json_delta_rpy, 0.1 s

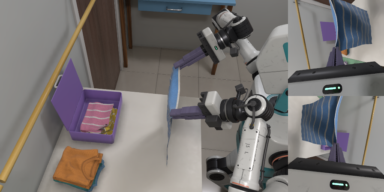R 438 -107 380, 80 26 -54, 56 0 83, 2. L 436 124 380, 80 -26 -54, -56 0 -83, 2. Base. Camera 464 663 1054, 9 -66 -74, -99 -13 0

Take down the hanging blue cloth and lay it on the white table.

{"right": {"position": {"x": -1.0, "y": 1.1, "z": -1.8}, "rotation": {"roll": 0.0, "pitch": 0.2, "yaw": 0.0}, "grip": 0.00}, "left": {"position": {"x": -1.0, "y": 1.4, "z": -1.8}, "rotation": {"roll": -0.1, "pitch": 0.2, "yaw": 0.0}, "grip": 0.00}}
